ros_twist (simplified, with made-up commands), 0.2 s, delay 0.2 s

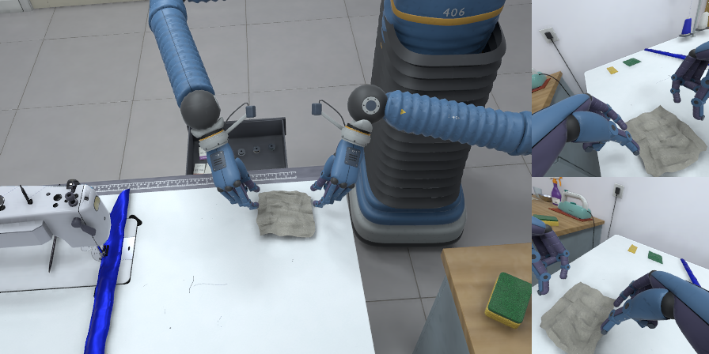R 640 -531 185, -2 44 -90, 100 3 -1, 17, tips 16 18 144, 15 65 142, 6 34 81, -9 31 70. L 635 -387 184, 0 -47 -88, -100 -3 1, 14, tips 17 -21 144, 15 -66 143, 6 -35 81, -9 -31 70. Camera 1383 -429 1148, -64 -6 -77, -3 100 -5

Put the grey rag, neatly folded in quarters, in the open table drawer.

right_twist: {linear: {x: 0.008, y: 0.034, z: -0.099}, angular: {x: 0.00, y: 0.02, z: -0.03}}
right_gripper: {position: 0.014}
right_thumb: {thumb_x: 0.005, thumb_y: 0.004, thumb_z: -0.004}
right_index: {index_x: 0.000, index_y: 0.000, index_z: 0.000}
right_middle: {middle_x: 0.000, middle_y: 0.000, middle_z: 0.000}
right_ring: {ring_x: 0.000, ring_y: 0.000, ring_z: 0.000}
left_twist: {linear: {x: 0.014, y: -0.050, z: -0.096}, angular: {x: 0.07, y: -0.01, z: -0.03}}
left_gripper: {position: 0.014}
left_thumb: {thumb_x: 0.000, thumb_y: 0.000, thumb_z: 0.000}
left_index: {index_x: 0.000, index_y: 0.000, index_z: 0.000}
left_middle: {middle_x: -0.003, middle_y: -0.001, middle_z: 0.005}
left_ring: {ring_x: 0.000, ring_y: 0.000, ring_z: 0.000}
